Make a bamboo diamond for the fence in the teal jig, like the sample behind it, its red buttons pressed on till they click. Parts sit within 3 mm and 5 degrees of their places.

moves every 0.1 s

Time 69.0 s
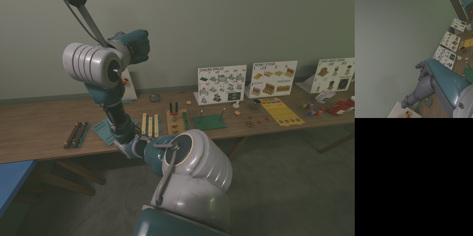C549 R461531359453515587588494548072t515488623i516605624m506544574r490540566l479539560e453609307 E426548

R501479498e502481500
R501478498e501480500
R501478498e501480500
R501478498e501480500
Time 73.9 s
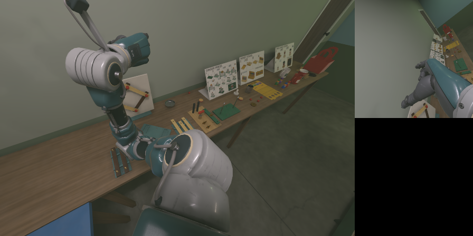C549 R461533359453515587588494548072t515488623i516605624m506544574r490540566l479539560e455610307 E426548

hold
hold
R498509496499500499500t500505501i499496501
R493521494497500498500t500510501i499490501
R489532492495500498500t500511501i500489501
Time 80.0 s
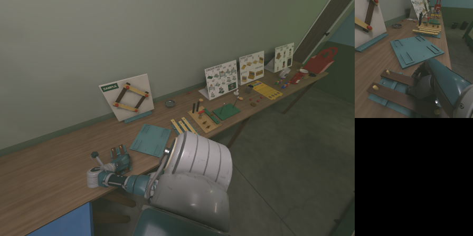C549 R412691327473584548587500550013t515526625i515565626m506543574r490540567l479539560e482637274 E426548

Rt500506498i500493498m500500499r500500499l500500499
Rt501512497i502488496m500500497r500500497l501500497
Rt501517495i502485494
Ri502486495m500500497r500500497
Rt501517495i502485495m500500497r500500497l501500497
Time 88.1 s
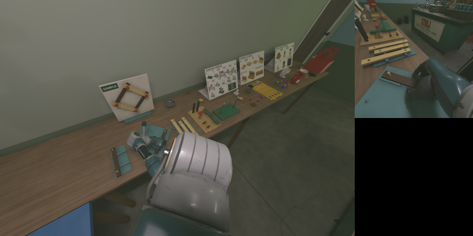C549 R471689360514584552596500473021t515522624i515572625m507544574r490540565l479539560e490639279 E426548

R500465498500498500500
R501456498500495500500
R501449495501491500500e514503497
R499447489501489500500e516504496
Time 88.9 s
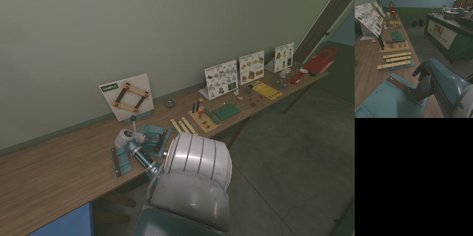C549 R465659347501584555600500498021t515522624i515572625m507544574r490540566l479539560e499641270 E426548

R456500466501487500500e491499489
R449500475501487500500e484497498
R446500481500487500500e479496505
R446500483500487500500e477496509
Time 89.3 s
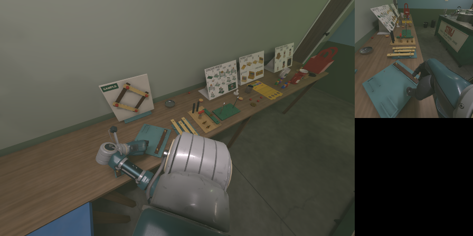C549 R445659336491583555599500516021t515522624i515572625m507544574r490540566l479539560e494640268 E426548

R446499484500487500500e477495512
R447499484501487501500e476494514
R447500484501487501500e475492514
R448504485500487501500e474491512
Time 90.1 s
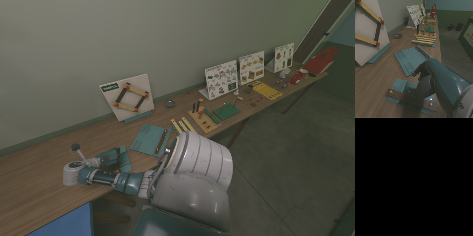C549 R406667324474582550588499547021t515522624i515572625m507544574r490540566l479539560e477635275 E426548

R497522498
R500515498
R501507499
R501503499
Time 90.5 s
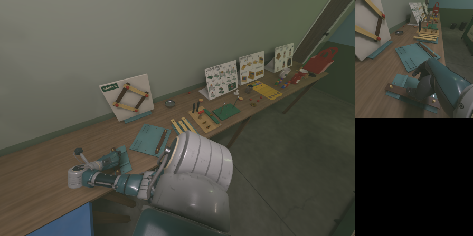C549 R404674324472582550587500549021t515522624i515572625m507544574r490540566l479539560e476635274 E426548

R501500499
hold
hold
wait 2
R498506497500499500500
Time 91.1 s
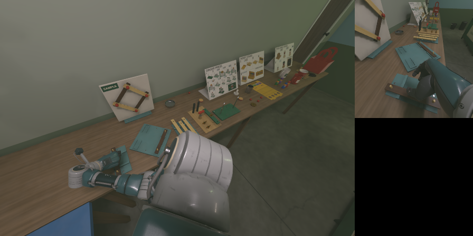C549 R404674324472582549587500549021t515522624i515572625m507544574r490540566l479539560e476635274 E426548

R495514495e495498504
R493522493e491496504
R493526494e490495505
R495526495499499500500e491495503
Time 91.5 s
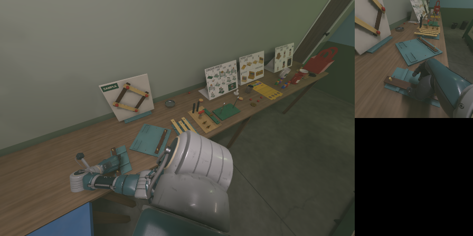C549 R401684322472582549587500550021t515522624i515572625m507544574r490540566l479539560e473634275 E426548

R498523497
R500517498
R501512499
R501506499
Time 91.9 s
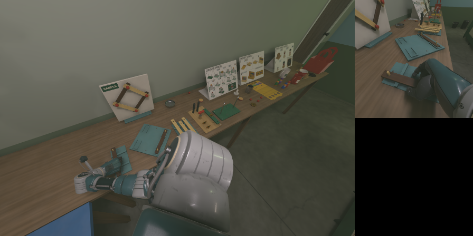C549 R401691322472583549586500550021t515522624i515572625m507544574r490540566l479539560e471633275 E426548

hold
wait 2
Rt500505500i500495500
hold
Ri500495500
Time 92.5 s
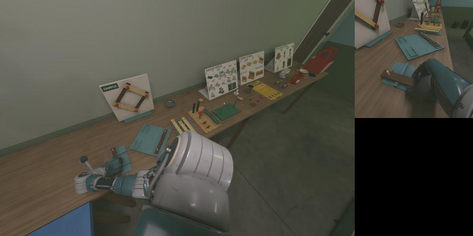C549 R401691321472583548586500550015t515525624i515568626m507544574r490540566l479539560e471632275 E426548

Rt500504500i500495500
Rt500504500i500495500
Rt500504500i500494500
Rt500503499i500495499
Rt501509498i502490497m500500498r500500498l500500498
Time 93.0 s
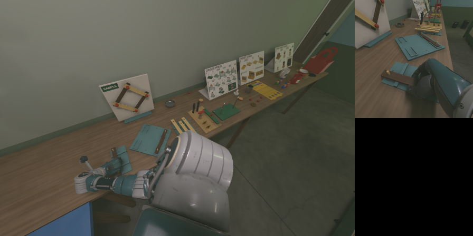C549 R401691321472583548586500550012t515527625i515565626m507544574r490540566l479539560e471633275 E426548

Rt502515495i503485494m500500497r500500497
Rt501516496l501500497
Rt501518495i502485495m500500497r500500497
Rt501517496m500500497r500500497l501501497
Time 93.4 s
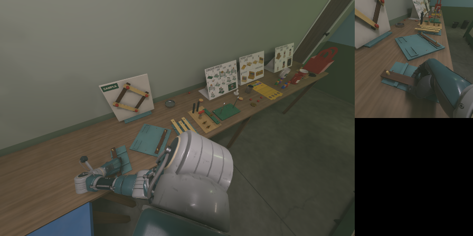C549 R401691321472583548586500550011t515528624i516563625m507544571r490540563l479539557e471633275 E426548

Rm500500497
Ri502484495m500500497r500500497l500500498
Rm500500497l500500498
Rt502516495m500500497r500501497l500500498
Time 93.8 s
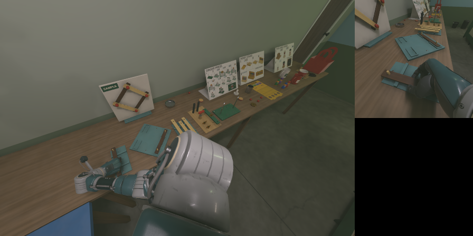C549 R401691321472583548586500550011t515528624i515564625m507544566r491540559l479540553e471633275 E426548

hold
Rm500500497l500501498
R501493499
R501483499m500501498r499501499
R501471499
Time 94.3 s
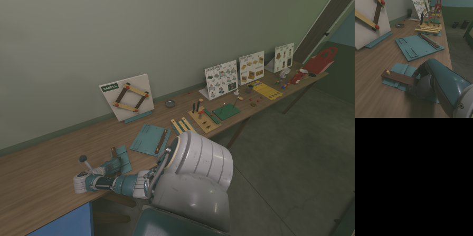C549 R401688321472583548586500551011t515529624i515564625m507544563r490541557l479541552e472633275 E426548

R500460498
R501454497r500501499l500501499
R503454494
R505462491
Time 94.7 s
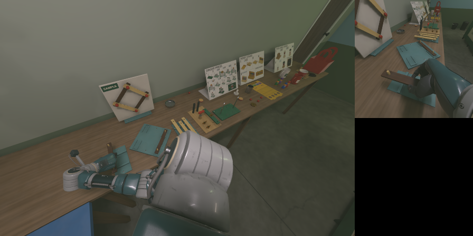C549 R402671320471583548586500551011t515529624i515564625m507545562r490542556l478542551e475634275 E426548

R507474487e503502500
R507486488
R504495493
hold
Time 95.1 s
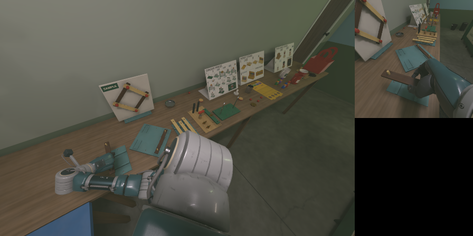C549 R404664317471583548586500551011t515529624i515564625m507545562r490542556l478542551e476635275 E426548

hold
R501499499
B503497500
B512489499
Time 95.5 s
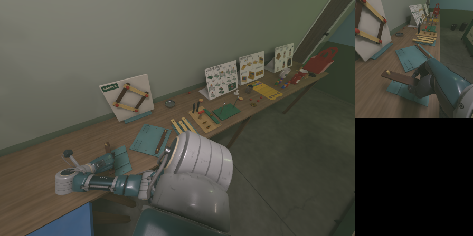C549 R404663317472583548586500551011t515529624i515564625m507545562r490542556l478542551e476635275 E426548

B524479498
B533472497
B533472497
B524479497
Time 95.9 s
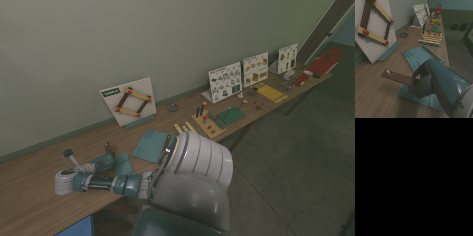C549 R404664316472583548586500551011t515529624i515564625m507545562r490542556l478542551e478635272 E426548

hold
hold
hold
hold
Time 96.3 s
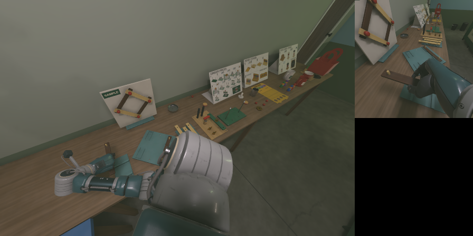C549 R404663316471583548586500551011t515529624i515564625m507545562r490542556l478542551e476635276 E426548

hold
hold
hold
hold
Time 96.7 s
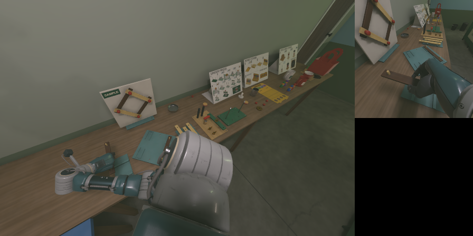C549 R404664317472583548586500551011t515529624i515564625m507545562r490542556l478542551e476635275 E426548

hold
hold
R502500500500501500500
R508502506500504500500
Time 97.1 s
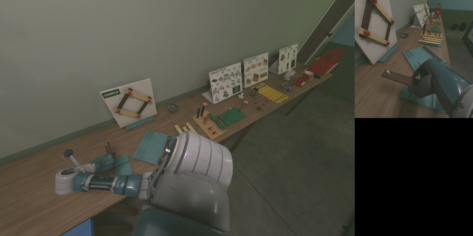C549 R404664317472583548587500550011t515529624i515564625m507545562r490542556l478542551e476635275 E426548

R516503514500508500500
R524506522500513500500
R529507528500517500500
R533509531501519500500
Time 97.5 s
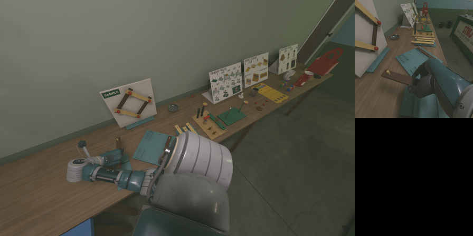C549 R414667327482583553595500532011t515529624i515564625m507545562r490542556l478542551e478635277 E426548

R535509533501520500500e502500505
R536509534501520500500e500499505
R535510533500520500500e498498508
R535512533500520500500
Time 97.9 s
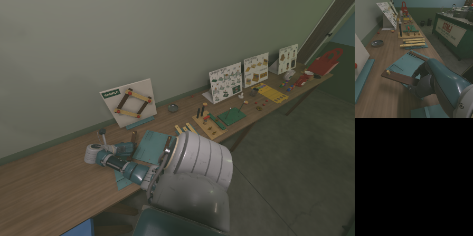C549 R429671342498583556600500503011t515529624i515564625m507545562r490542556l478542551e479635280 E426548

R533516532500520500500
R527521526501519500500
R521525519500516500500
R513525511500511500500
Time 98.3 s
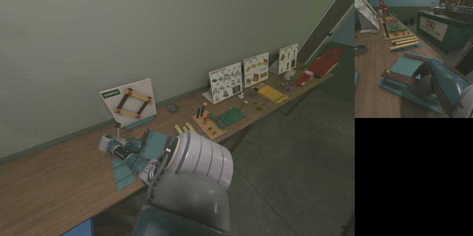C549 R440681352513583555598499478011t515529624i515564625m507545562r490542556l478542551e476633285 E426548

R507522505500507500500
R503518501
R502514499
R501507499
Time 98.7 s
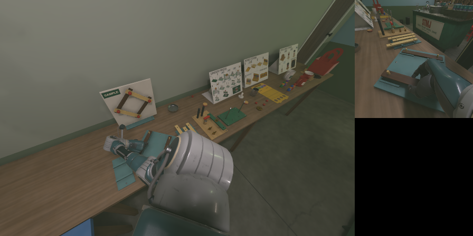C549 R441688353515583554597499474011t515529624i515564625m507545562r490542556l478542551e473631287 E426548

hold
hold
hold
Rr500501500l501499502
hold
hold
Rl501499501
hold
Rl501499501
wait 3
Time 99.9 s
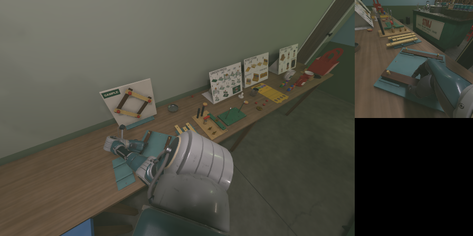C549 R441688353515583554597499475011t515529624i515564625m507545562r490543556l479540553e473631287 E426548

R500500499499500501500
R499501499499499502500
R499502499
R500504498
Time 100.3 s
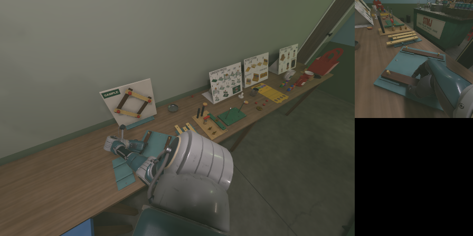C549 R441689353513583554597501475011t515529624i515564625m507545562r490543556l479540553e473631287 E426548

R500505498
R501505499
R501503501
R502500502
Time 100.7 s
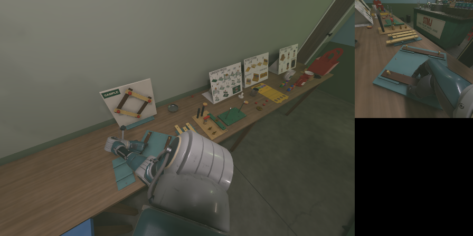C549 R441691354513583554597501475011t515529624i515564625m507545562r490543556l479540553e473631288 E426548

R502499502
R502499501
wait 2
Rt501508498i501492498l500499501
Rt501500500i500499500l500500501
Rt500499500i500501500l500501500
Rt500498500i500502500l500501500
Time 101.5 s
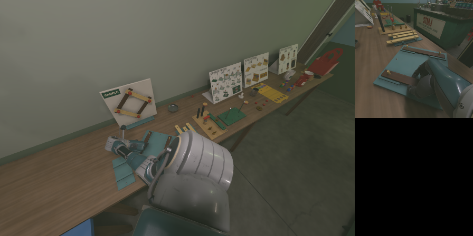C549 R441691354513583554597501475013t515527624i515565626m507545562r490543556l479540553e473631288 E426548

Rt500498500i500502500
Rt500498500i500502500
Rt500494500i500505500m500499504r500498503l501499502
Rt500495500m500499506r500499503l501498503
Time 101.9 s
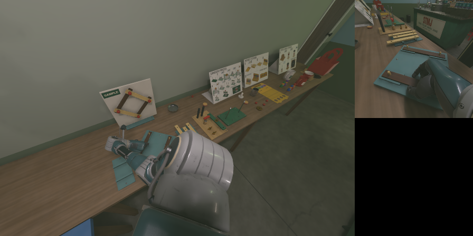C549 R441691354513583554597501475017t515525624i515568626m507545563r490543557l479540554e473631288 E426548

Rt500497500m499500507r500498506l501498503
Rm499500506l500500502
Rm499500506l500500502
Rm500500502r500500502
